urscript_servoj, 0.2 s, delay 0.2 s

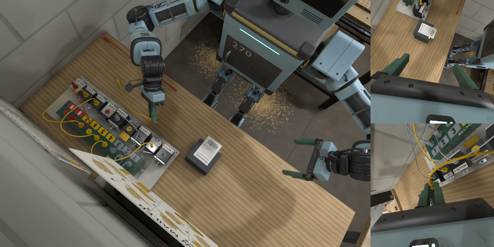R joints 73 44 -52 110 -117 73 80, 543 -161 226, 52 40 -76, -24 -78 -58, 11. L joints 71 73 -31 110 -62 93 140, 386 327 338, 10 -58 -81, -99 -16 -1, 110. Torso joints 500. Base. Camera 775 92 1140, -30 -14 -94, -60 79 7
servoj([1.2661, 0.7698, -0.9048, 1.9214, -2.0448, 1.2748, 1.3910]) # right
rq_move(230) # right
servoj([1.2379, 1.2826, -0.5380, 1.9264, -1.0849, 1.6309, 2.4424]) # left
rq_move(0) # left
set_torso([0.500])
set_base([0.000, 0.000, 0.0000])

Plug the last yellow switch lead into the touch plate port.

servoj([1.2890, 0.8911, -0.9116, 1.8509, -2.0101, 1.1219, 0.8099]) # right
rq_move(255) # right
servoj([1.2385, 1.2817, -0.5385, 1.9260, -1.0859, 1.6319, 2.4430]) # left
set_base([0.000, 0.000, 0.0001])
